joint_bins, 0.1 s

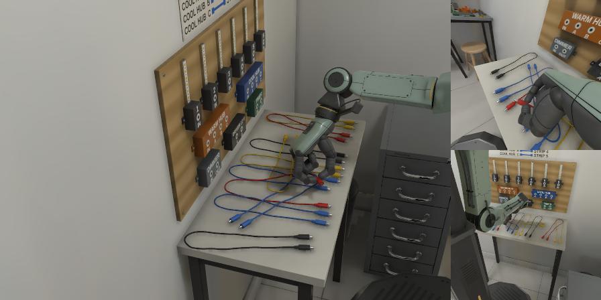R joints -12 -13 100 37 -80 -42, 313 201 50, -39 12 -91, 52 85 -12, 0, tips 23 46 127, 24 70 130, 8 54 76, -14 52 68. Torso joints 765. Base. Camera -223 1052 780, 61 -59 -53, -72 -69 -6

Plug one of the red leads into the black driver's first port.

125 129 131 118 132 158 0 128 128 128 128 128 128 128 128 128 128 128 128 128 128 128 128
